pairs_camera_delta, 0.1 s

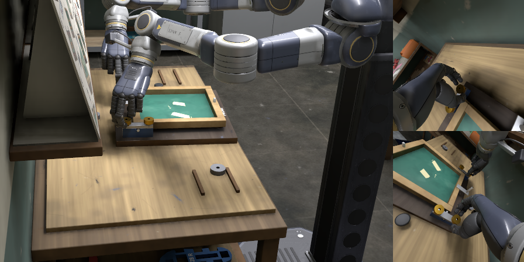R -215 -149 1691, -5 89 46, 11 46 -88, 29, tips 15 24 124, 24 69 126, 6 69 125, -10 40 66, -22 39 59. L -176 -30 1461, -6 89 46, 36 -41 84, 29, tips 15 -24 124, 24 -69 125, 6 -69 125, -10 -40 66, -21 -39 59. Base. Camera 727, 5 -89 -46

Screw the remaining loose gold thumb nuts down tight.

R: position x=+0 y=-1 z=+0 rotation rx=+0.0 ry=+0.0 rz=+0.0 grip=-1 thumb thumb_x=+0 thumb_y=+0 thumb_z=+0 middle middle_x=+0 middle_y=+0 middle_z=+0 ring ring_x=+0 ring_y=+0 ring_z=+0 little little_x=+1 little_y=+0 little_z=-1 | L: position x=+1 y=+0 z=+1 rotation rx=+0.9 ry=-18.9 rz=-10.3 grip=+1 thumb thumb_x=+0 thumb_y=+0 thumb_z=+0 index index_x=+0 index_y=+0 index_z=+0 middle middle_x=+0 middle_y=+0 middle_z=+0 ring ring_x=+0 ring_y=+0 ring_z=+0 little little_x=+0 little_y=+0 little_z=+0 | base forward=+0 left=+0 turn_left=+0.0
